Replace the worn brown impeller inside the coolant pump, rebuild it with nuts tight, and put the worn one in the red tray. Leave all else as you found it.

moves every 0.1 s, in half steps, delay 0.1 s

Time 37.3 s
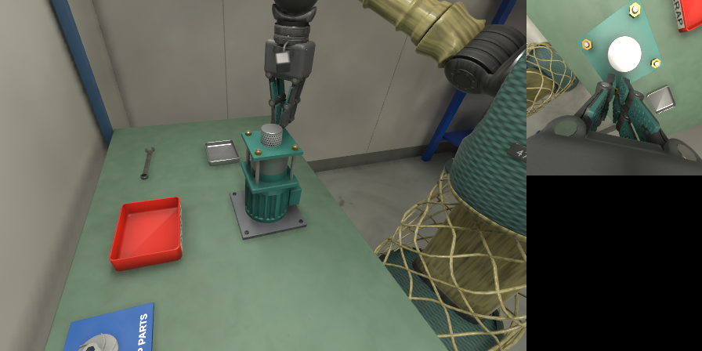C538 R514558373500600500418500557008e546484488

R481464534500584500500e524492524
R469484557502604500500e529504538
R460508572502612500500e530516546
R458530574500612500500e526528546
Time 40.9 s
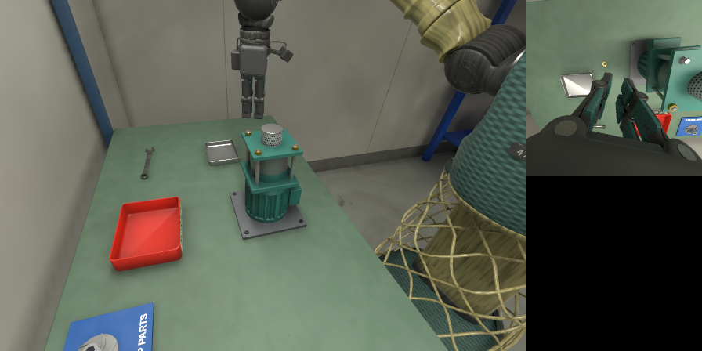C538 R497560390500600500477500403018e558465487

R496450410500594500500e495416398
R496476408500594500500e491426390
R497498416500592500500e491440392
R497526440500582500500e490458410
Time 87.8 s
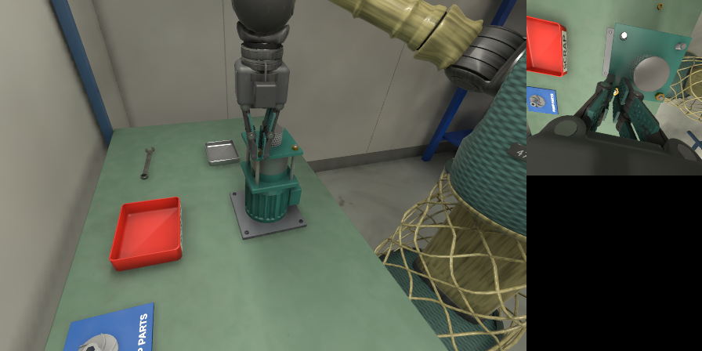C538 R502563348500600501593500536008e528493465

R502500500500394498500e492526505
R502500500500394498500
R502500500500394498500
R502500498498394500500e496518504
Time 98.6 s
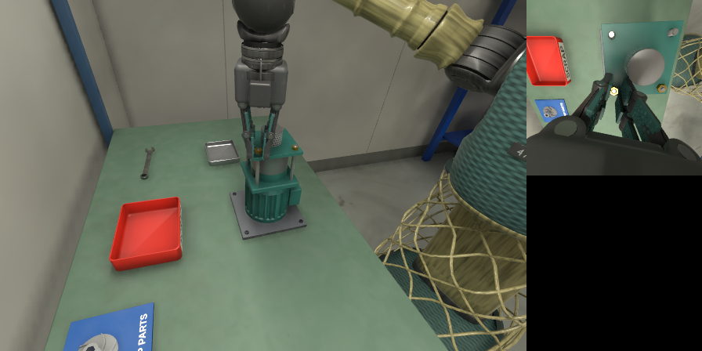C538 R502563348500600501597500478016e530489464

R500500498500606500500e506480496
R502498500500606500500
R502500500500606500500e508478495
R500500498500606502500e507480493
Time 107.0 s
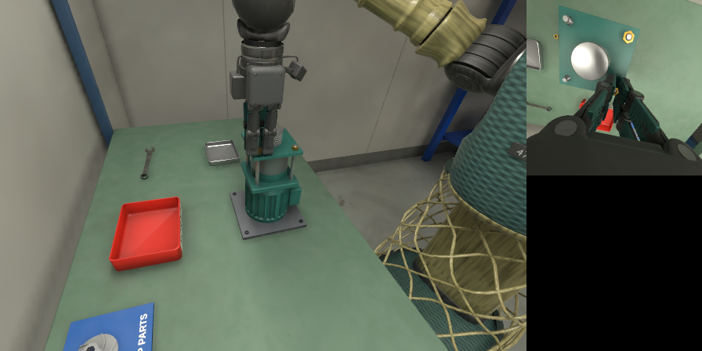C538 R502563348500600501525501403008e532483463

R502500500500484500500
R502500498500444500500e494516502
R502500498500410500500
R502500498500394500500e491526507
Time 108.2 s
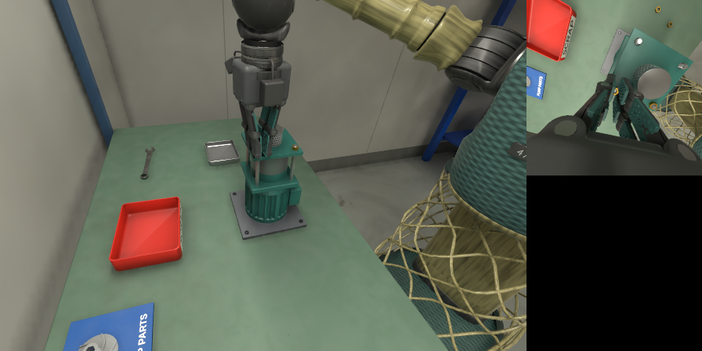C538 R502563348500600501580499561008e528494465

R502500498498394500500
R502500498498394500500e494522502
R502500498500396500500
R502500498500396498500e494520501
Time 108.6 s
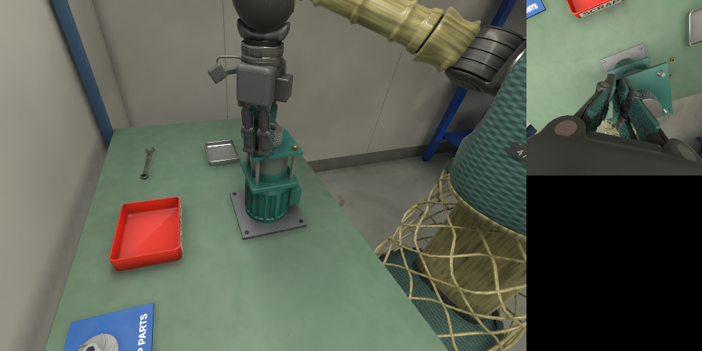C538 R502563348500600501513499599008e527498465

R502500498500398498500
R502500498500398500500e496516504
R502500498498398500500
R502500498500398498500e496516502
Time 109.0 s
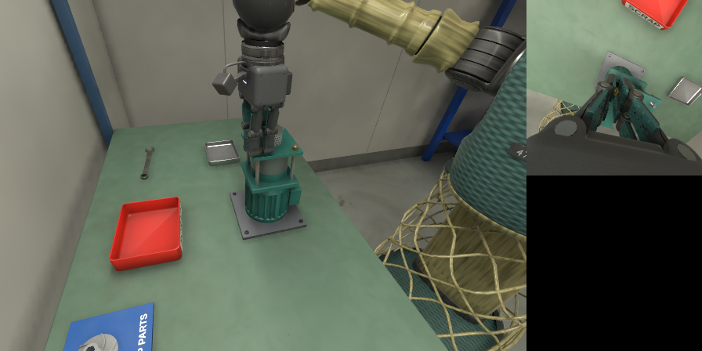C538 R502563348500600501441499581008e526501466

R502496498500410498500
R502486498500450498500
R502478500500484500500
R500484500
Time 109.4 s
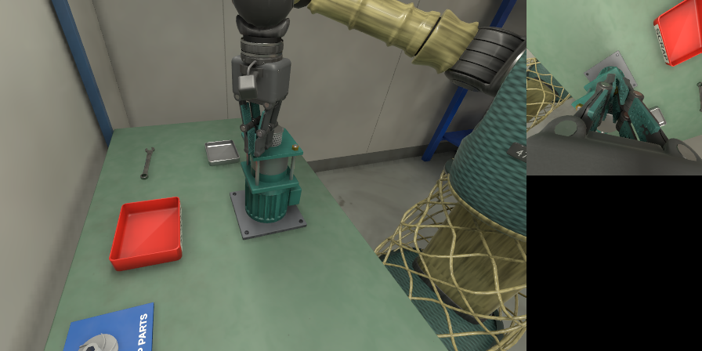C538 R502560348500600501413500550008e526501466

hold
hold
hold
R504476504500520500500e502498506
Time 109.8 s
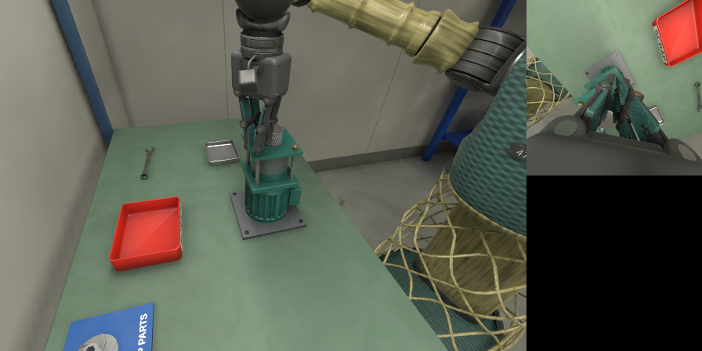C538 R502560348500600501413499550008e526501466

R509454513500540500500
R522448542500560500500
R534458569500572500500
R544474593500578500500e548504588
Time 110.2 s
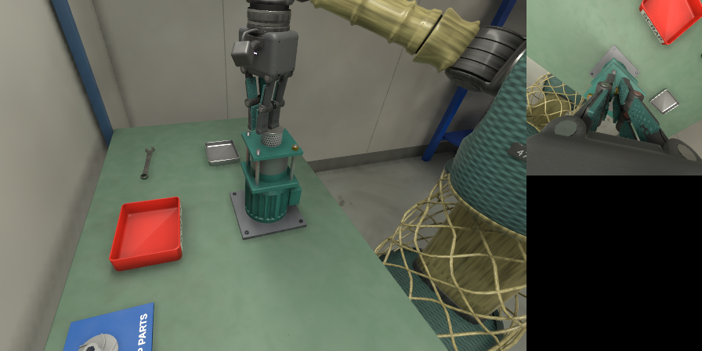C538 R506550357500600500441499581008e531498474

R547492600500580500500e552520596
R546510598502580500500e554528594
R546522592502580498500e553534586
R541538585502580498500e553540582
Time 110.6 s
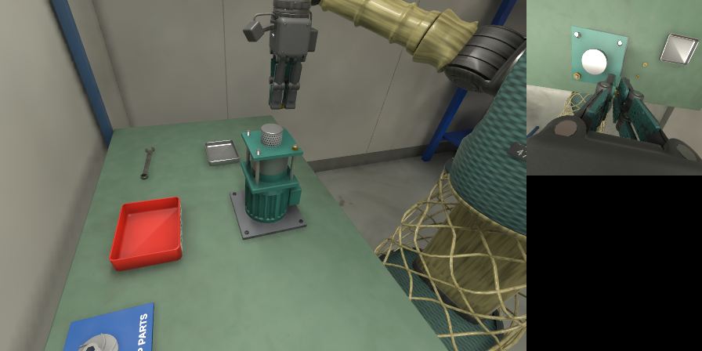C538 R516551377499600500496500600008e543504495

R537552577502580498500e550546574
R532570568502582500500e546552564
R529582558500582500500
R524596546500580500500
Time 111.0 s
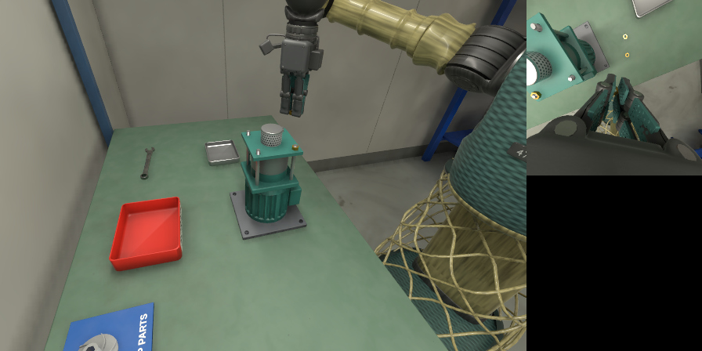C538 R523566393500600500554500584008e553514509

R519604537500578500500
R514612527502580500500
R510614519500580500500
R507614513500580500500
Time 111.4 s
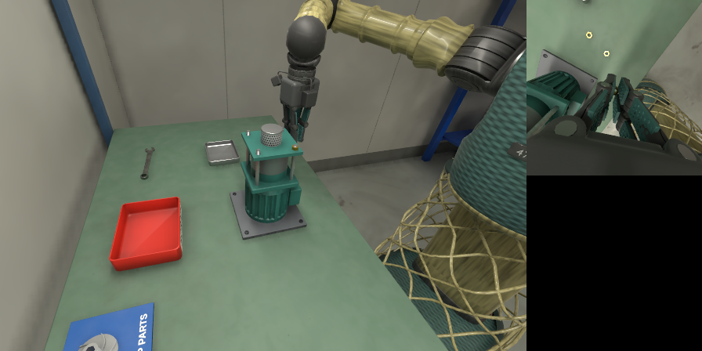C538 R526590399500600501592500540008e558523515

R507608507500578500500e498530502
R504592504500560500500
R502576500500540502500
R500554498500520502500
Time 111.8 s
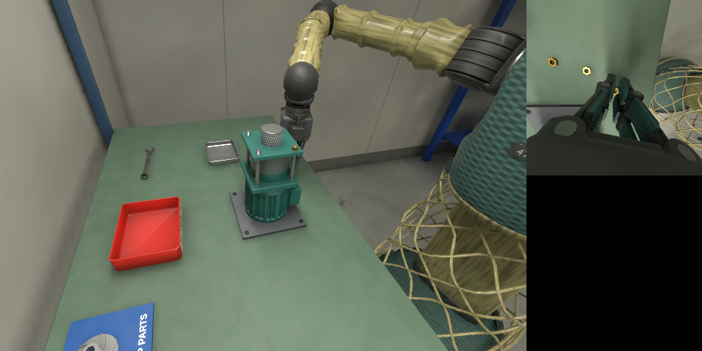C538 R527610400500600501600500495008e557527514

R500534498
R500516500
hold
hold
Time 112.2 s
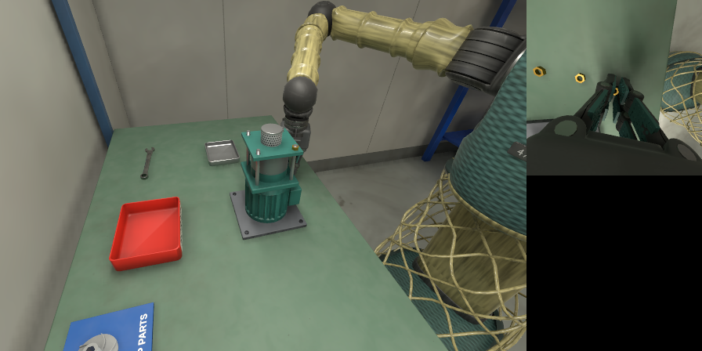C538 R527615400500600501600500493008e556528513

R500502500500500500510
hold
hold
R502502500
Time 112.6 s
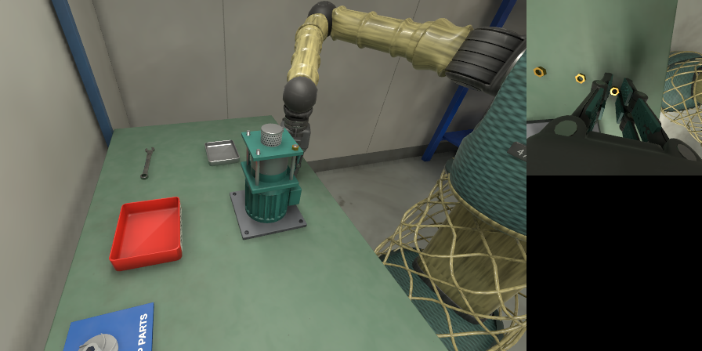C538 R527615400500600500600500493018e556528513

R502488500500504500500
R502462500500510500500
R500428498500528500500
R500400496500558500500
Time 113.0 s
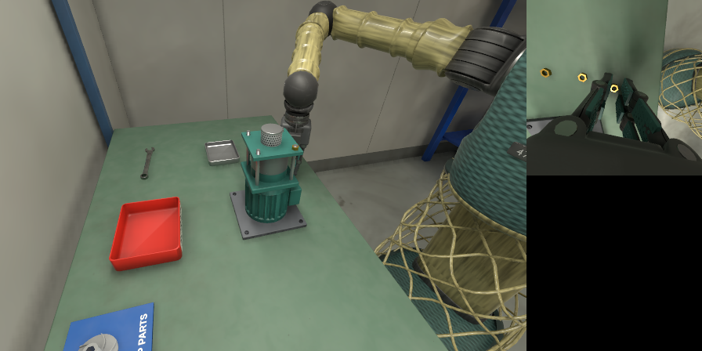C538 R527607400500600500598500482018e558527515

R501386492500578500500
R499382488500584498500
R498380482502584498500e489468487
R496380474502584500500e480462478
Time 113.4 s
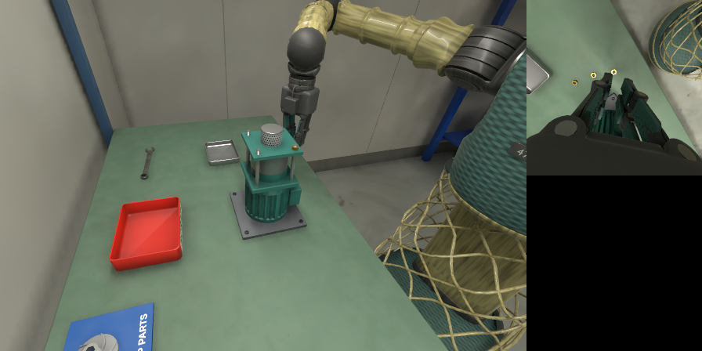C538 R526582398500600500571500430018e558521514

R497384464502586500500e473452470
R494392456500586498500e468444459
R493406444500584498500e464438451
R492420434500584500500e459434439
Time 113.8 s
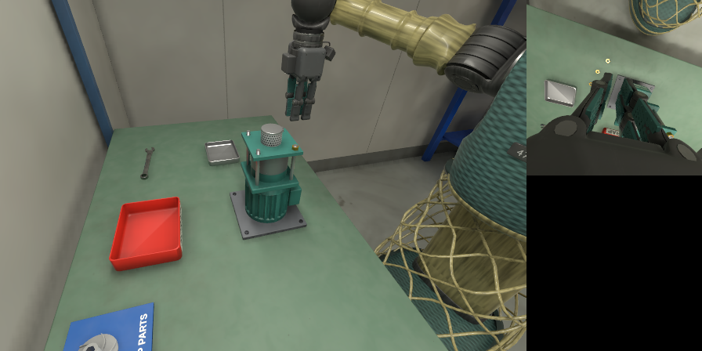C538 R525559389500600500516500401018e552510506

R492438424502584500500
R489458415500584500500
R488476407500584500500e455438416
R490490401500584500500e454444410
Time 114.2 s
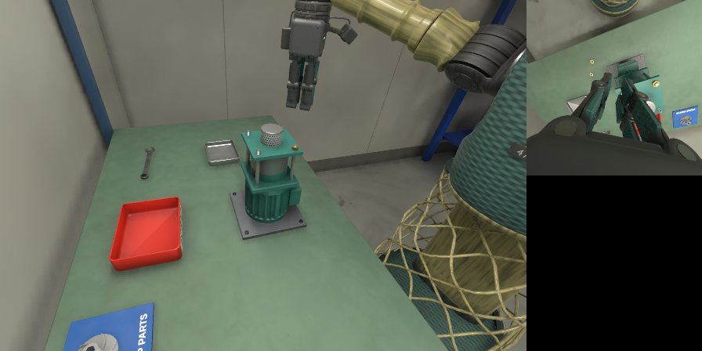C538 R523550372500600501454501411018e542495490

R490506407500584500500e461452415
R491524422498584500500e472462428
R494542448498576502500e480482452
R496558474498562502500e484504475
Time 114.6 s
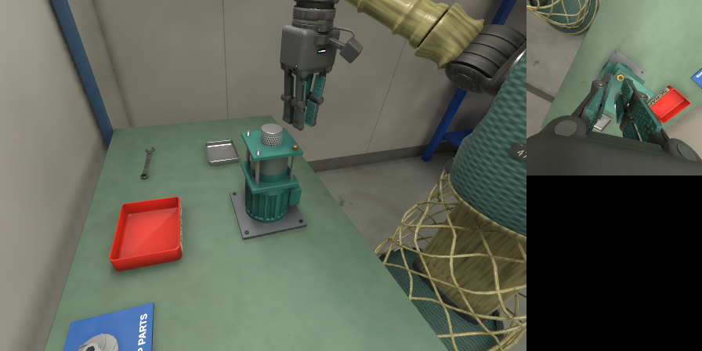C538 R521554355500600501412501453018e536487474

R499560492498540500500
R500546500498518500500
R502528502
hold
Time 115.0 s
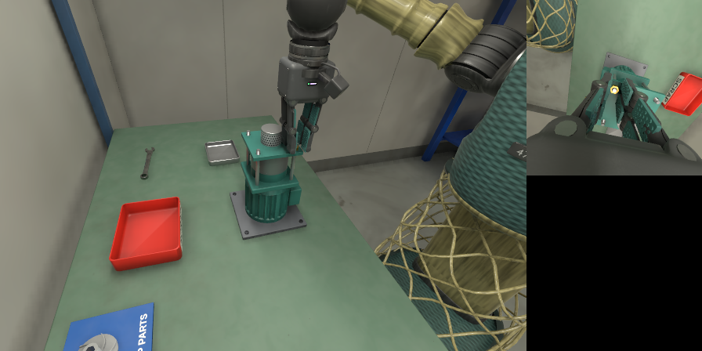C538 R521564354500600501405500470018e534489472

hold
hold
R500502498500500500482
hold
hold
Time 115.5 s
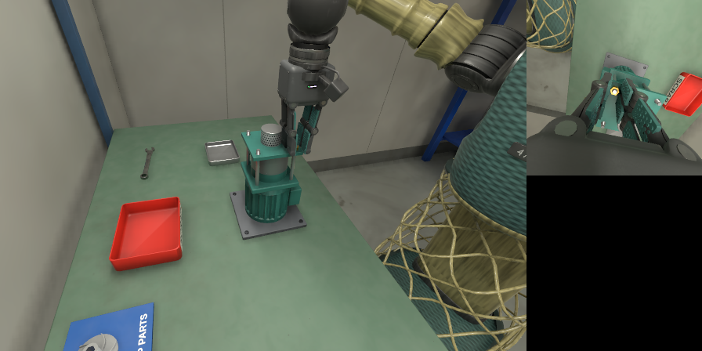C538 R521564354499600500405500470010e534489472

hold
R500500500500476500500
R500500500500434500500e496516502
R500500500500404500500
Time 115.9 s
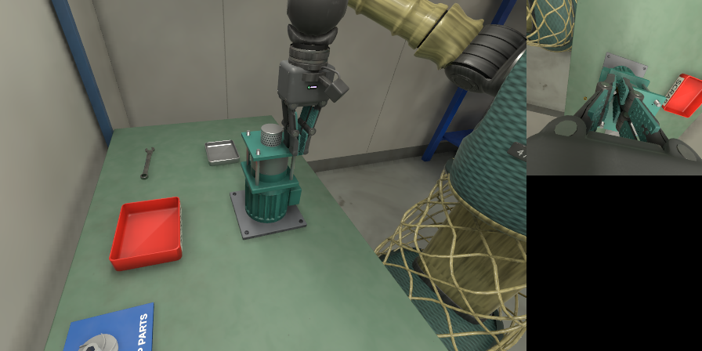C538 R521564354500600500410500457008e533490473

R500498500500396500500e492524503
R500498500500394500500
R500498500500394500500e494518502
R500498500500394500500
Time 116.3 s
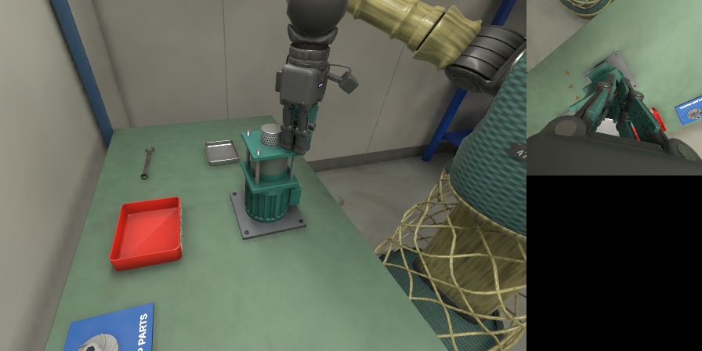C538 R521564354500600500465500406008e532495473

R500498500500394500500e494520502
R500498500500394500500
R500498500500394500500e496514500
R500496500500394500500e496514500
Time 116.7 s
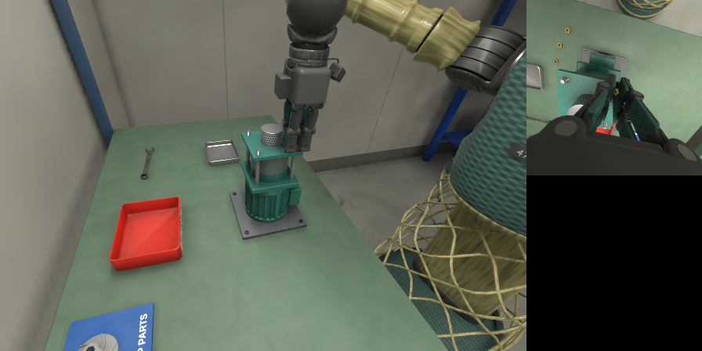C538 R521564354500600500542500409008e531498474

R500496500500394500500e494520499
R500496500500394500500
R500496500500394500500e496512500
R500496500500394500500
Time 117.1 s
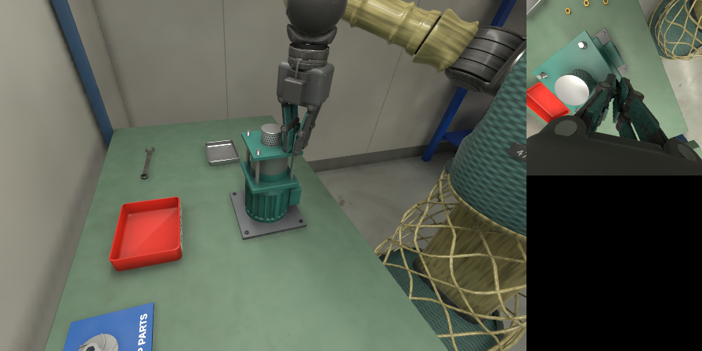C538 R521564354500600500594500467008e530502474

R500496500500394500500e496514502
R500496500500394500500
R500496500500394500500e496516502
R500496500500394500500
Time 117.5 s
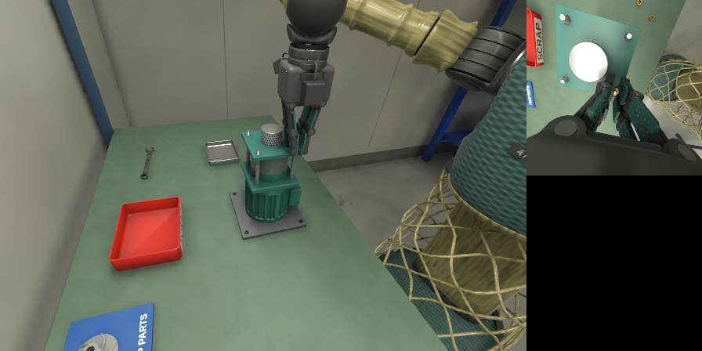C538 R521564354500600501590499543008e529505474

R500496500498394500500e498514502
R500496500498394500500
R500496500500392500500e498510504
R500496500500394500500
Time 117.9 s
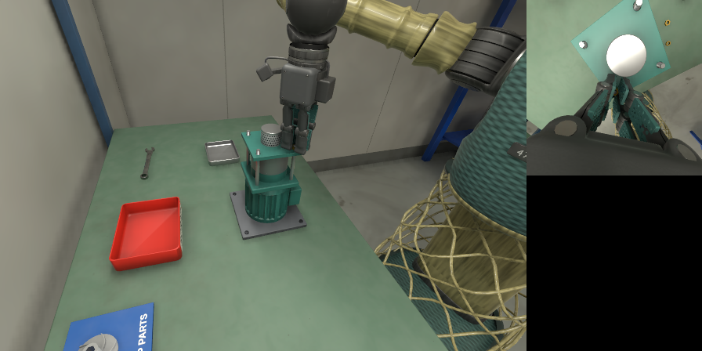C538 R521564354500600500532500595008e528507474

R500496500500394500500e496514500
R500496500500394500500
R500496500500394500500e498510502
R500496500500394500500e498512502
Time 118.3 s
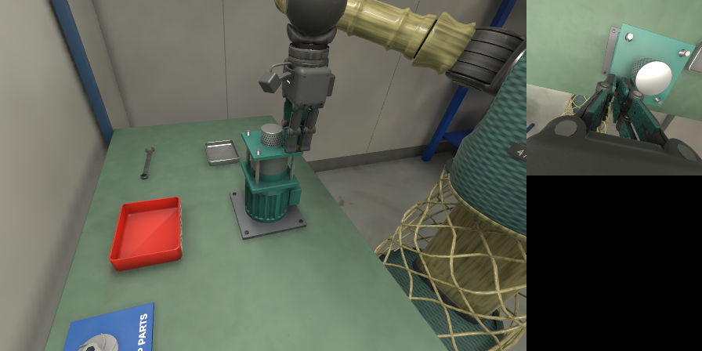C538 R521564354500600501455500589008e528510474

R500496500500394500500
R500496500500394500500e496514502
R500496500500404500500
R500496500500442500500
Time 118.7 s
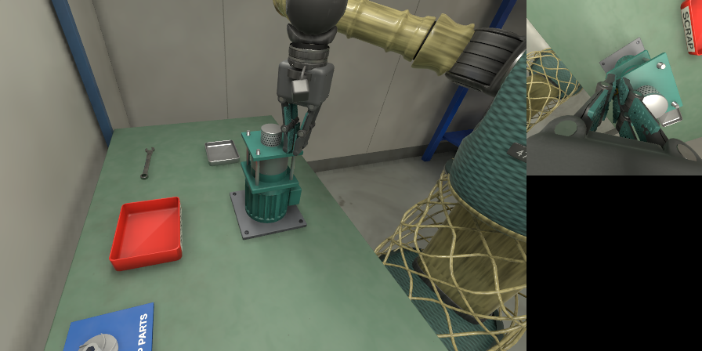C538 R521564354500600501405500532008e527512474

hold
R500496500500498500500
hold
R500496502500500500510
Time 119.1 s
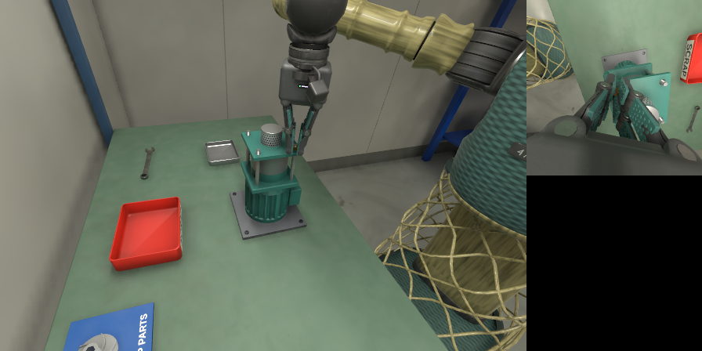C538 R521564354500600501401500516008e527512474

R500496502500502500508
hold
R502500498
R502500498500510500500
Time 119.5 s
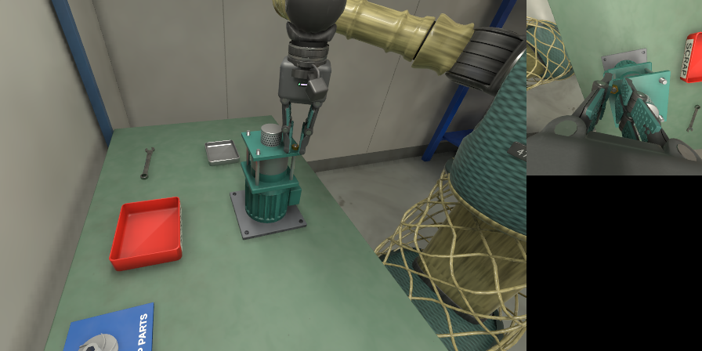C538 R520563354500600501401500516016e527512474

R502500498500546500500e500500498
R502500500500582502500
R500500500500598502500e502492498
R500498498500602500500
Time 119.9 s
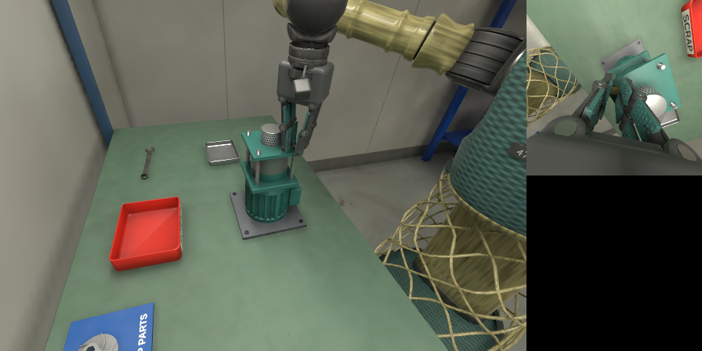C538 R521563354500600501422499562016e528511474

R502500498500602500500
R502500500500602500500e504486500
R502498500500600500500e502494500
R500500500500602500500
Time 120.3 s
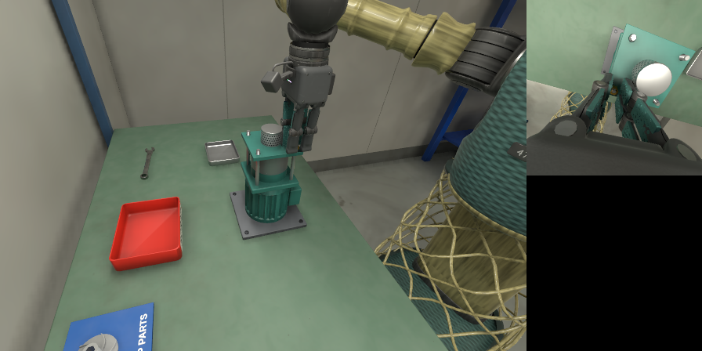C538 R521564354500600500486500599016e528509474

R500500498500602500500e502490498
R500498498500602500500
R500500500500602500500e504488502
R502500500502602500500
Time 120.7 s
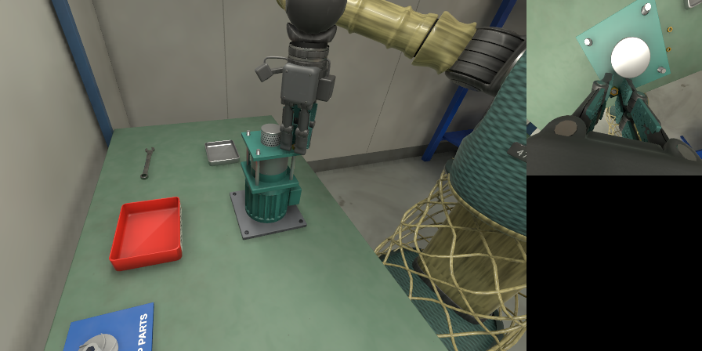C538 R520564354500600500558500581016e529506474

R502498500502600500500e502488498
R500498498500600502500
R500500498500602502500e502490500
R502498500500602500500
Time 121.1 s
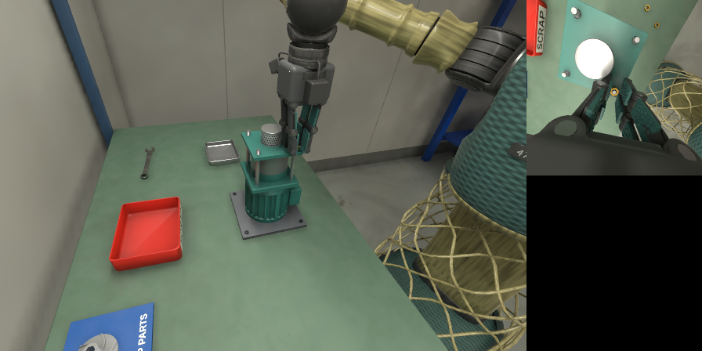C538 R520564354500600500598500519016e530503474

R502500500500602500500e504488500
R500498500500602500500
R500500500500602500500e504488500
R500498498500604500500
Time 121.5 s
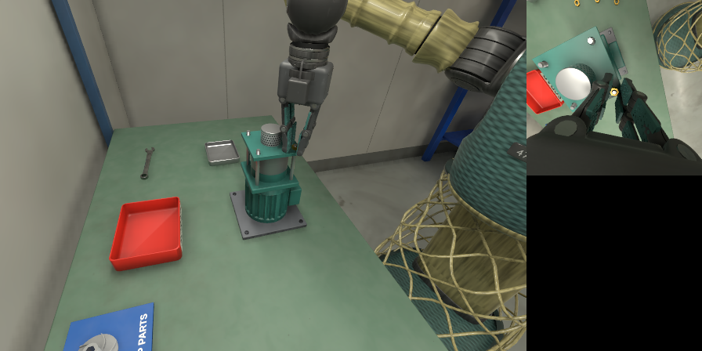C538 R520563354500600500584500446016e531500474

R502500500500606500500e504488498
R500498500500608500500
R502500500500608500500e504486498
R500500498500606500500
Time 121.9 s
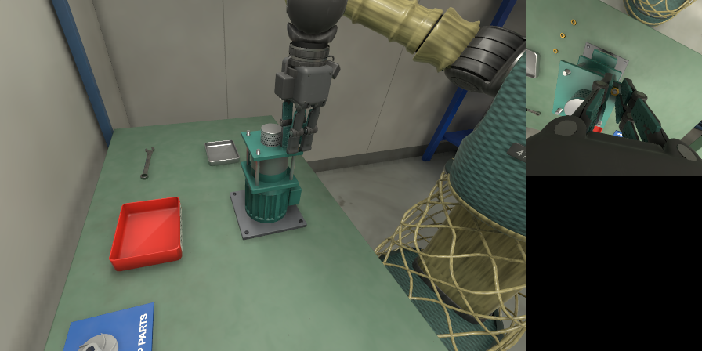C538 R521564354500600500520500402016e532496474

R500500498500606500500e504486498
R500498500500606500500
R502498500500602500500e504488496
R502498500500566500500
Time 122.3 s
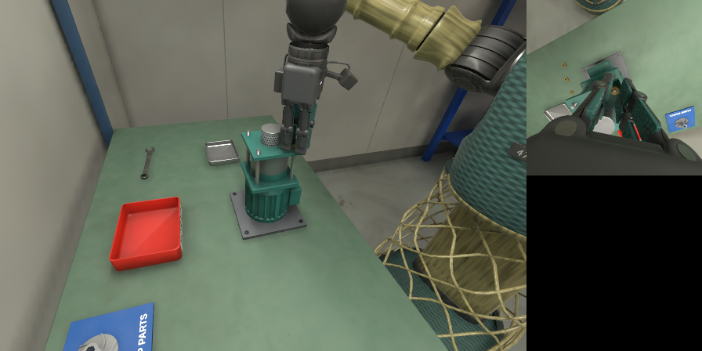C538 R520563354500600500446500416016e533493473

R502500500500526500500
R500500500
hold
R500500498500498500484
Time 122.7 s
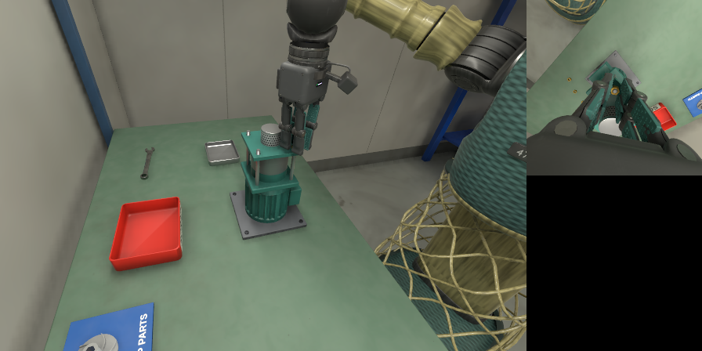C538 R520564354500600500436500423016e533493473

hold
hold
hold
R500498500502496500500
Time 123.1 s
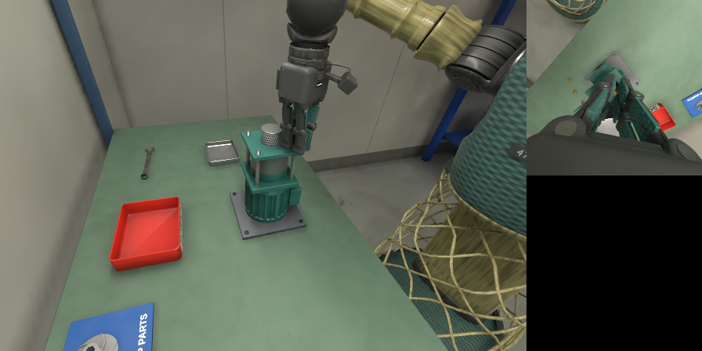C538 R521564354500600500437500422008e533493473

R500498500502460500500
R500498500500420500500e496514502
R500498500500400500500
R500498500500394500500e494518502
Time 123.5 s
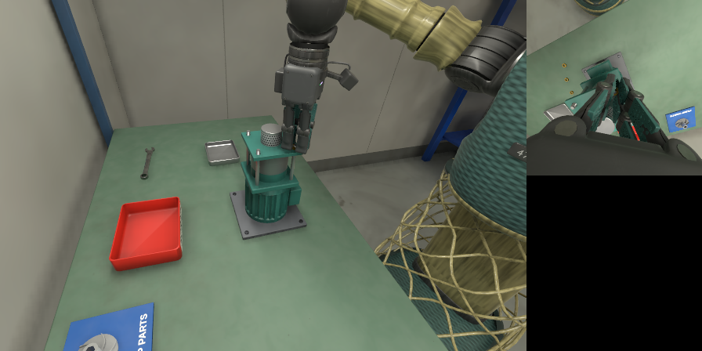C538 R521564354500600501481501402008e532495473

R500498500500394500500
R500498500500392500500e494518502
R500498500500394500500
R500498500500394500500e496516504
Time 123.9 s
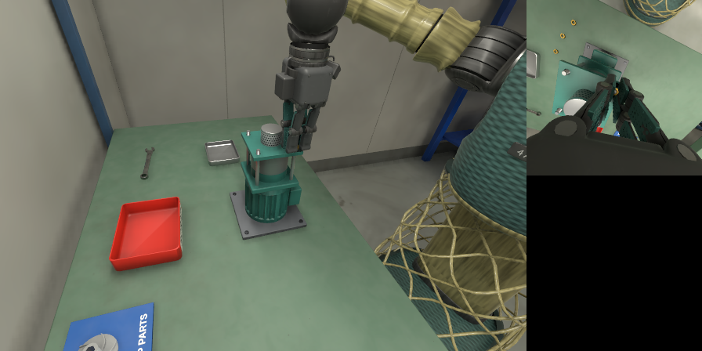C538 R521564354500600501557501418008e531498473

R500498500500394500500
R500498500500396500500e496518502
R500498500500398500500
R500498500500398500500e496516502
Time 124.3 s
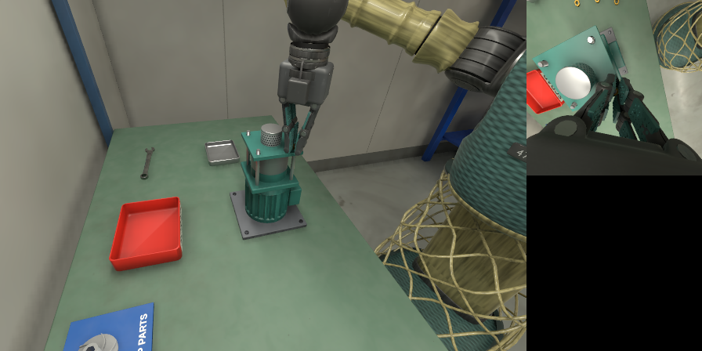C538 R521564354500600501598500481008e530501474

R500498500500398500500
R500498500500398500500e496514500
R500498500500398500500
R500498500500398500500e496516500
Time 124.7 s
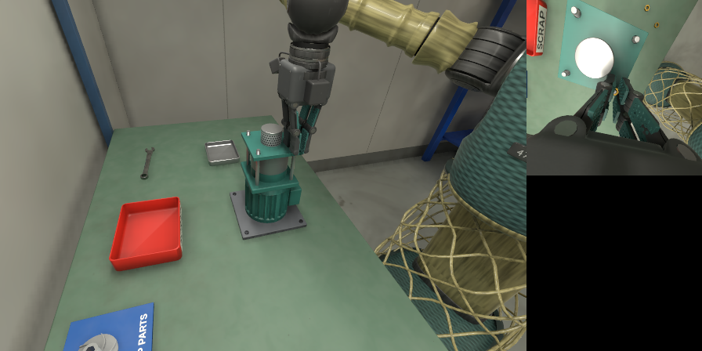C538 R521564354500600501584500554008e529504474

R500498500500400500500
R500498500500398498500e498510500
R500498500500398500500e498510500
R500498500500398500500e496516500
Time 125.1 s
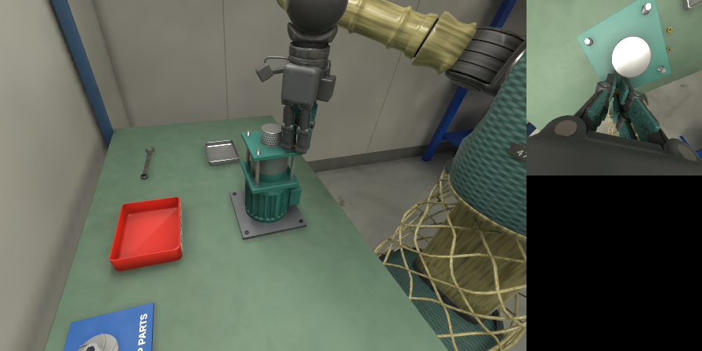C538 R521564354500600501523499597008e528507474

R500498500500400500500
R500498500500398500500e498510498
R500498500500398500500
R500498500500398500500e498510500
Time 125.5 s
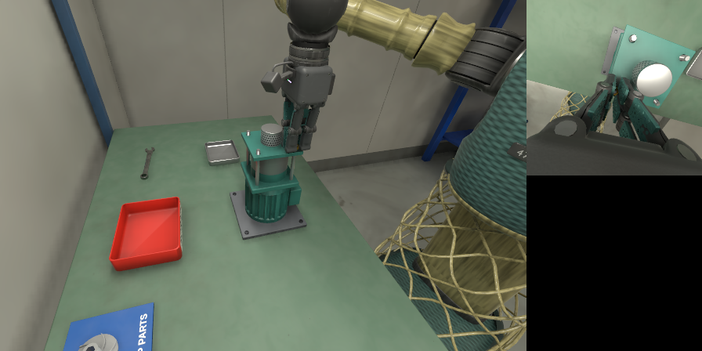C538 R521564354500600501450499587008e528510474

R500498500500398500500
R500498500500398500500e496516498
R500498500500400500500
R500498500500428500500
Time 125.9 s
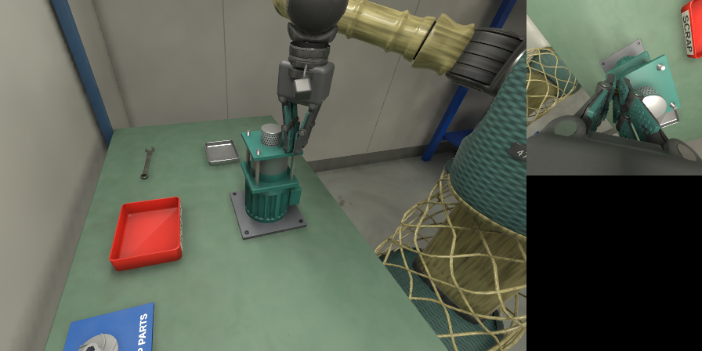C538 R521563354500600501404500529008e527512474

R500498500500470500500
R500498500500494500500
hold
R500498500500500500510
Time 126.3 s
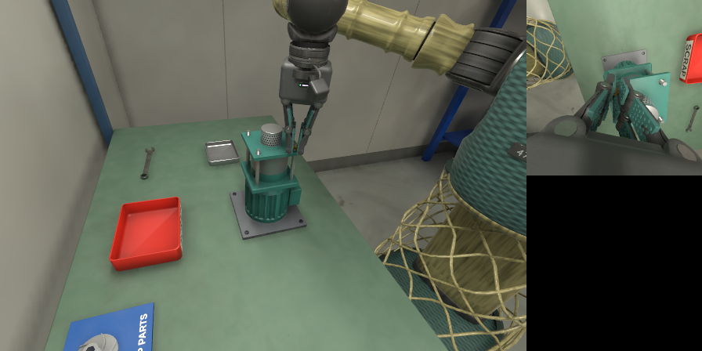C538 R521563354500600500401500516008e527512474

R500498500500500500508
hold
hold
R502500498500502500500
R502500498500532500500e500498498
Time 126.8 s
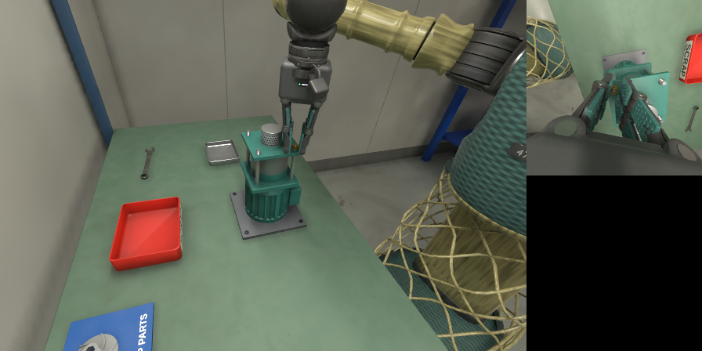C538 R520563354500600500401500515016e527512474

R502500500500572500500
R500500500500594500500e502492500
R500498500500600500500
R502500498500602500500e502490498
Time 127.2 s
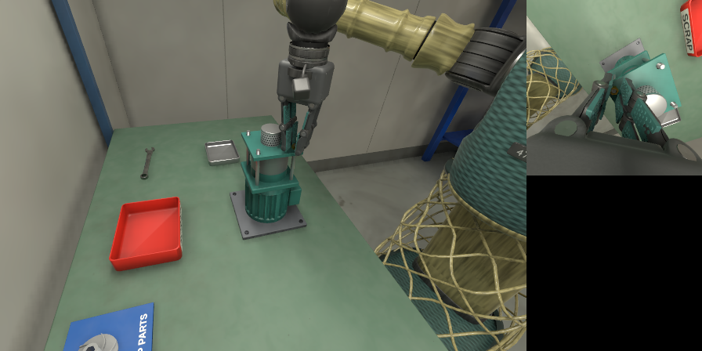C538 R521563354500600500423500564016e528510474

R502500498502602500500
R500498500502602500500e502490500
R500498500500602502500
R502500500500602502500e502492502
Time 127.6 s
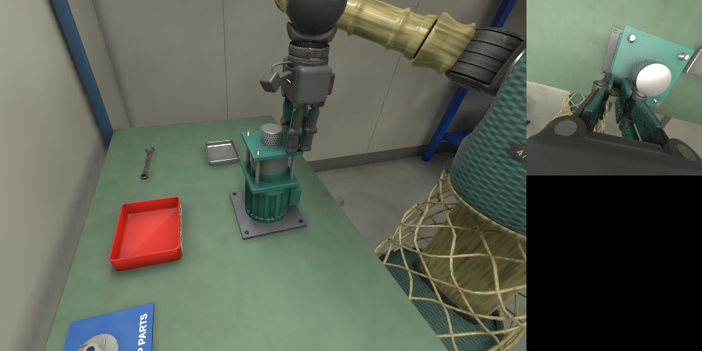C538 R520563354500600501488499599016e528508474

R502498498500600500500
R500500498500602500500e502490500
R500500500500602500500
R502500500500602500500e504488502
